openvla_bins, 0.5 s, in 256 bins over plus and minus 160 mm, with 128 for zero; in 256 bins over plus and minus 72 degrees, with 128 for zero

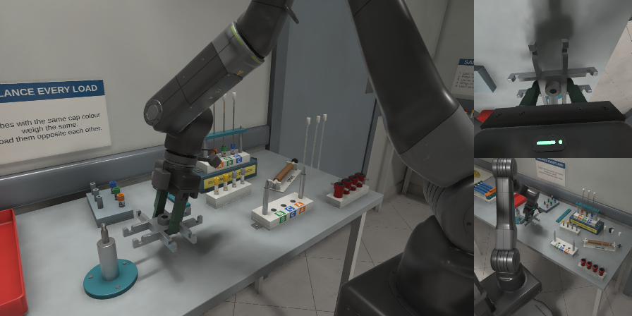R -152 135 629, -25 96 15, 68 28 -68, 54. Camera 443, 3 -93 -36

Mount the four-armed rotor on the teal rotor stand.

93 81 78 130 132 127 101
